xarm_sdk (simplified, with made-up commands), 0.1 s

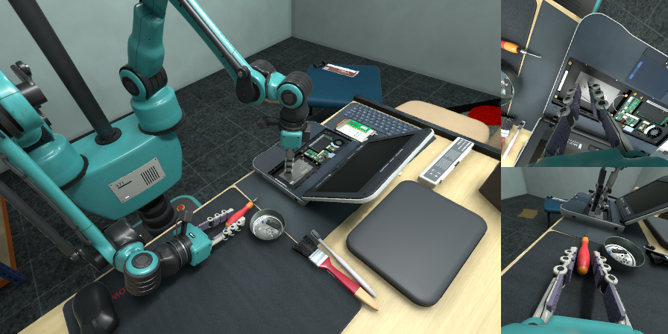R 505 121 23, -11 92 -38, 99 12 0, 30. L 498 343 46, -5 -4 -100, -64 77 0, 16. Camera 876 -50 620, -58 40 -71, 65 75 -11
right.set_servo_cartesian([504.5, 121.4, 23.3, 179.8, -67.7, 97.3])
right.set_gripper_position(222)
left.set_servo_cartesian([498.4, 343.2, 46.2, -179.8, -3.5, -140.3])
left.set_gripper_position(117)

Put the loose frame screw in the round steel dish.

right.set_servo_cartesian([504.6, 121.2, 23.3, 179.7, -67.7, 97.3])
left.set_servo_cartesian([498.4, 344.2, 33.3, -180.0, -2.8, -141.0])
left.set_gripper_position(81)
